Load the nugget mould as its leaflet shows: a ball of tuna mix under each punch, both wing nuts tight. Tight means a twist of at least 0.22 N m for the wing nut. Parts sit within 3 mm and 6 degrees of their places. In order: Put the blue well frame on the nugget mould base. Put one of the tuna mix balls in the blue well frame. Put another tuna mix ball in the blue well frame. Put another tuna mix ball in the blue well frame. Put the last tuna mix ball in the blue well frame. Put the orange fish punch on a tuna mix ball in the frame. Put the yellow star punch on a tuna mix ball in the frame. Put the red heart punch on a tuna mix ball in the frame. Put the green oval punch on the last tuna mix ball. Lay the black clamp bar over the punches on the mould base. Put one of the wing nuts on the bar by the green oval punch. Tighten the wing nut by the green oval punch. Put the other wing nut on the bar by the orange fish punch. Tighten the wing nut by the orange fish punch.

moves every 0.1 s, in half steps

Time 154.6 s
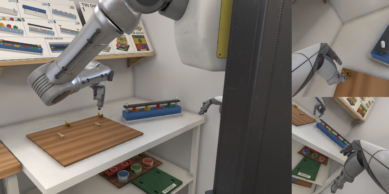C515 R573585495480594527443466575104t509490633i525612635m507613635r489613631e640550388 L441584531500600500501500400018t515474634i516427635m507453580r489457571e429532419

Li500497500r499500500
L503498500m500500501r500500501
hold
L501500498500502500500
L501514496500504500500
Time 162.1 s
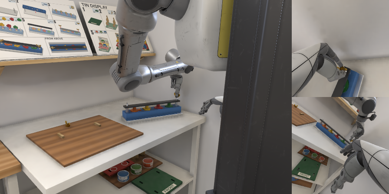C515 R573585495480594527443466575104t509490633i525612635m507613635r489613631e640550388 L541573560498600499478499402005t516465634i517436635m507451568r489453560e479533469

L497510497t500487496
L498512499t499488497
L500510497t499488497
L500504497t499488497
Lt499488496
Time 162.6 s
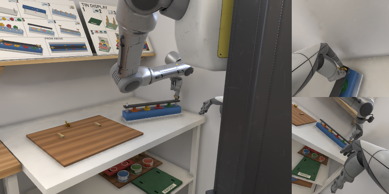C515 R573585495480594527443466575104t509490633i525612635m507613635r489613631e640550388 L541576560498600499478499402005t516465634i517435635m507451568r489453560e480533468

Lt499488496
Lt499488496
Lt500491498i502510497
Lt500497499i501503499
Lt500501500i500499500
hold
Lt500501500
Lt500501500i500499500
Lt499503500i499497500
Lt499506500i499493500m500501503r500502503
Lt498509500i499490500m500500505r500503507
Lt498510500i500489500m500501508r500503507
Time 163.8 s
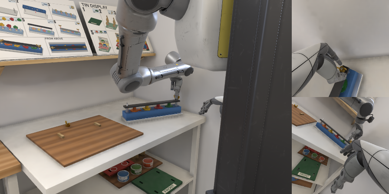C515 R573585495480594527443466575104t509490633i525612635m507613635r489613631e640550388 L541576560498600499478499402016t515472634i516427636m507452570r489455563e480534468

Lm500501507r500502507
Lm499500506
Lm499500504r500500503
hold
L498498499500498500500m500500502r500500501
L498492506501484496500r500500501
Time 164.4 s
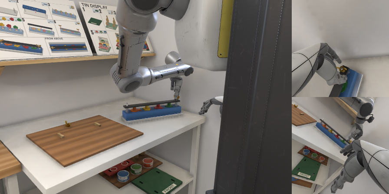C515 R573585495480594527443466575104t509490633i525612635m507613635r489613631e640550388 L541576560498600499478499402027t514479634i516419636m506453579r489457571e480534468

L494488516505472491500
L479490524508466491500
L464494532508464491500
L467496538508464491500
L484496539511466491500
